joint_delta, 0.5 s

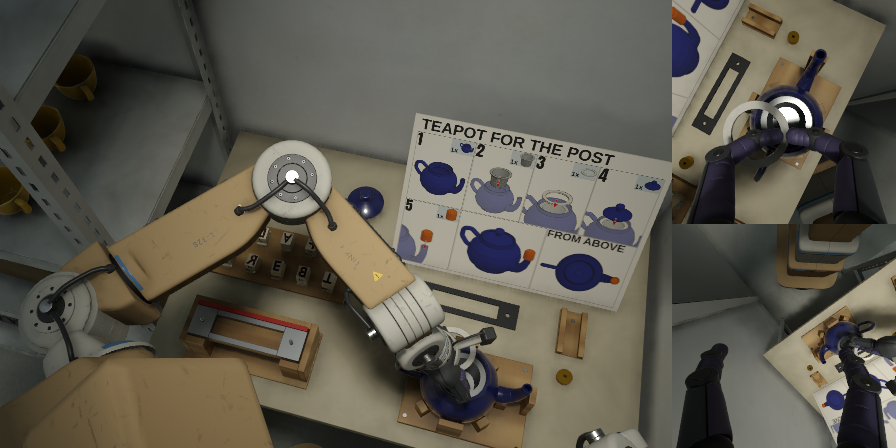R joints 135 19 -112 103 -75 39 80, 369 -180 1125, 0 0 -100, 0 100 0, 126, tips 0 -74 146, 0 74 147. L joints 101 3 -112 96 -61 -14 -108, 442 43 933, 37 -13 -92, -35 -94 0, 2, tips 0 10 130, 0 -8 131. Torso joints 538. Base. Camera 146 -128 1954, 24 42 -87, 83 -56 -4

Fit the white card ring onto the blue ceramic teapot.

L477498518459537529475498t500497498i500504498 B500500500
